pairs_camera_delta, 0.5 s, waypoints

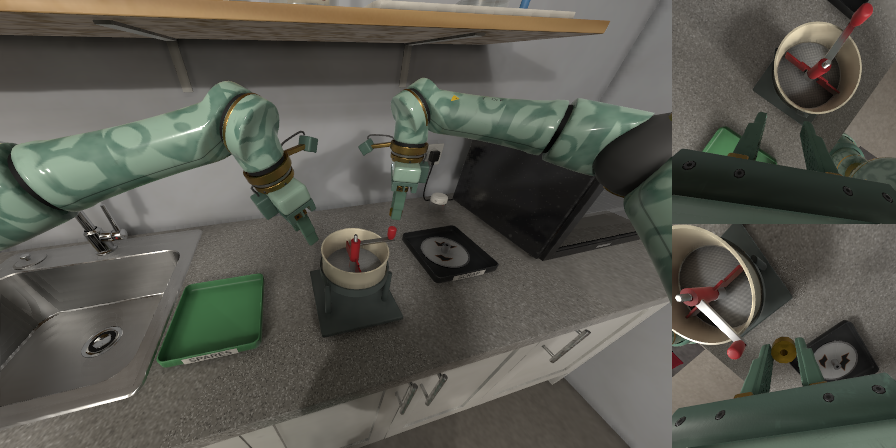R 138 -32 515, -1 81 58, 19 -57 80, 28. L -60 13 426, 27 66 70, 59 46 -66, 43. Base. Head -15 35. Camera 480, 0 -81 -58

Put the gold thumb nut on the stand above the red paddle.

R: position x=-74 y=+1 z=-71 rotation rx=-0.4 ry=-5.7 rz=-4.6 grip=-28 | L: position x=-89 y=+32 z=+0 rotation rx=-0.4 ry=-17.0 rz=-11.7 | base forward=+0 left=+0 turn_left=+0.0
